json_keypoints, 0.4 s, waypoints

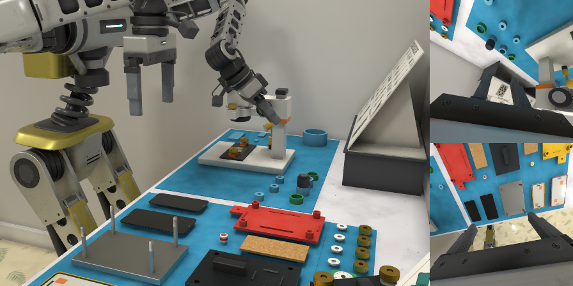R 380 -300 1037, 0 0 -100, 0 -100 0, 110. L 512 92 930, 60 27 -76, -50 86 -9, 41. Base. Camera 774 -1021 1211, -34 89 -30, 93 36 1
{"right": {"points": [380.3, -299.9, 1156.9, 380.3, -235.0, 1036.8, 380.3, -365.0, 1037.0]}, "left": {"points": [440.8, 60.1, 1021.2, 497.0, 118.1, 927.4, 527.4, 66.0, 932.9]}, "base": [0.0, 0.0, 0.000]}

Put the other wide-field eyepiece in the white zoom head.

{"right": {"points": [380.3, -299.9, 1156.8, 380.3, -234.9, 1036.8, 380.2, -364.9, 1036.8]}, "left": {"points": [489.4, 0.3, 896.4, 553.0, 72.9, 819.1, 583.9, 20.8, 819.2]}, "base": [0.2, 0.0, 0.000]}
